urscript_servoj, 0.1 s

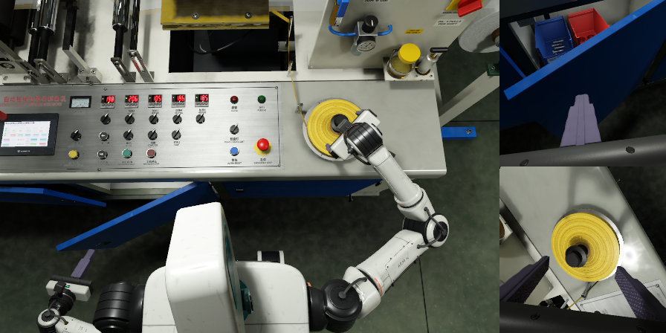R joints 62 55 -39 113 -117 107 172, 510 -329 967, 40 -8 -91, -66 66 -35, 115. L joints -29 -2 75 99 -102 84 -86, 177 509 664, 76 -13 -64, -17 -99 0, 0. Torso joints 298. Camera 152 -54 1984, 24 0 -97, -1 -100 -1
servoj([1.0829, 0.9664, -0.6746, 1.9657, -2.0360, 1.8740, 3.0105]) # right
rq_move(26) # right
servoj([-0.5124, -0.0275, 1.3054, 1.7345, -1.7850, 1.4637, -1.4948]) # left
rq_move(255) # left
set_torso([0.298])

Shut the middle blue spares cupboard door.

servoj([-0.5098, -0.0329, 1.3040, 1.7372, -1.7895, 1.4560, -1.4906]) # left
